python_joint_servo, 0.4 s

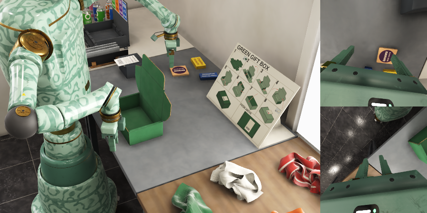R joints 57 77 -70 130 104 -99 83, 324 -325 989, 1 1 -100, -1 100 1, 32. L joints 95 59 -118 89 112 -73 61, 465 388 942, 0 -2 -100, -18 98 -2, 108. Torso joints 412. Base. Camera 600 -1338 1903, -9 81 -59, 99 10 -1
right.servo_j([0.997, 1.336, -1.226, 2.271, 1.810, -1.721, 1.447])
right.gripper.move(0.032)
left.servo_j([1.658, 1.025, -2.065, 1.557, 1.962, -1.275, 1.057])
left.gripper.move(0.108)
torso.move(0.412)
base.move(0.000, 0.000, 0.000)

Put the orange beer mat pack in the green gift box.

right.servo_j([0.997, 1.334, -1.227, 2.271, 1.810, -1.723, 1.449])
left.servo_j([1.613, 1.019, -2.020, 1.344, 2.049, -1.293, 0.888])
base.move(0.000, 0.000, -0.001)
